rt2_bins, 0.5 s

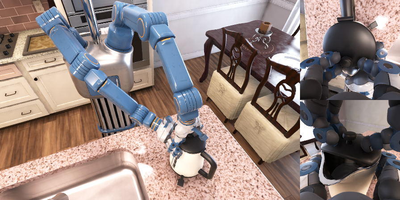R 610 332 172, 63 75 -21, 77 -64 0, 111, tips 0 -67 116, 15 66 117, -15 67 117. L 619 341 220, -4 13 -99, 49 -86 -13, 31, tips 0 26 106, 15 -27 109, -15 -27 109. Camera 986 145 845, -68 10 -72, 18 98 -3

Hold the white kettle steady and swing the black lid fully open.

0 128 128 128 128 128 128 50 128 146 131 128 113 131 128 111 131 130 126 128 127 128 127 227 128 123 123 128 133 124 128 133 124
